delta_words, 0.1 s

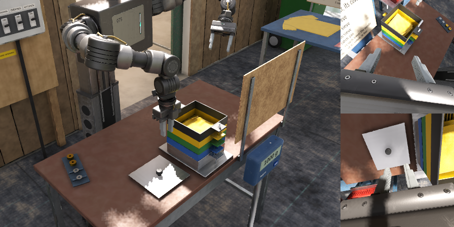R -7 830 1133, 0 100 0, 70 0 72, 30. L 230 650 1530, -22 71 -67, -95 0 31, 71. Base. Camera 1049, 0 55 83, 100 -1 0

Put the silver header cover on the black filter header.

R left 16 down 38 near 15 tipaway 0 open 9 L right 1 away 1
